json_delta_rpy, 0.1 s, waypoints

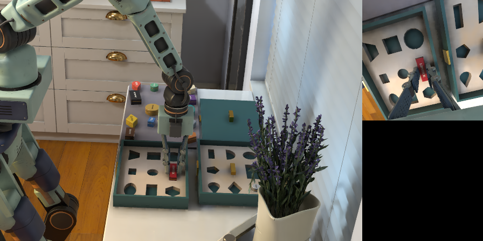R 480 -69 45, 1 0 -100, 100 1 1, 19. Base. Camera 466 -1461 1015, 2 86 -51, 100 1 5

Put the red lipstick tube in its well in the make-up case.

{"arm": {"position": {"x": -0.4, "y": -0.6, "z": -0.4}, "rotation": {"roll": -0.3, "pitch": 0.0, "yaw": 0.3}, "grip": 0.19}, "base": {"forward": 0.2, "left": -0.4, "turn_left": 0.0}}
